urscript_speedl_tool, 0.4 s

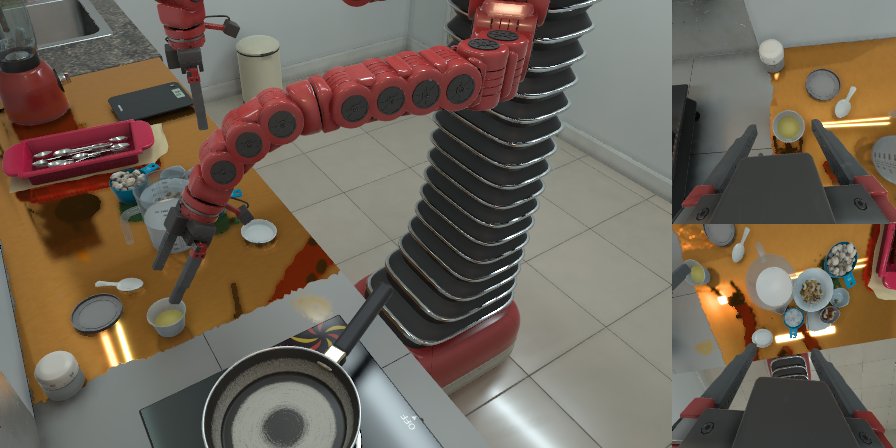R -265 524 935, 0 100 -1, -26 1 96, 80. L -290 675 632, -47 84 -28, -52 0 85, 80. Camera 799, 0 66 75, 100 0 0

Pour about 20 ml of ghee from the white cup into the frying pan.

speedl(in_tool([0.001, 0.001, 0.000, 0.00, 0.00, 0.00]), a=5) # right
rq_move(0) # right
speedl(in_tool([-0.016, 0.008, 0.034, 0.00, 0.01, 0.00]), a=5) # left
rq_move(0) # left
